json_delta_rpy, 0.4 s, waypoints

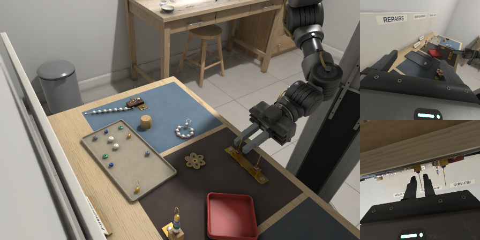R 375 -167 39, 91 -27 -31, 29 96 0, 19. L 604 259 214, 24 -94 -24, -97 -23 -7, 110. Base. Camera 842 -10 507, -61 -46 -65, -63 77 4

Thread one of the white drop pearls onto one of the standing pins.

{"right": {"position": {"x": 4.6, "y": -6.0, "z": 48.6}, "rotation": {"roll": -4.8, "pitch": 3.1, "yaw": 2.1}}, "left": {"position": {"x": -0.1, "y": -0.2, "z": 0.1}}, "base": {"forward": -0.2, "left": 0.0, "turn_left": 0.0}}
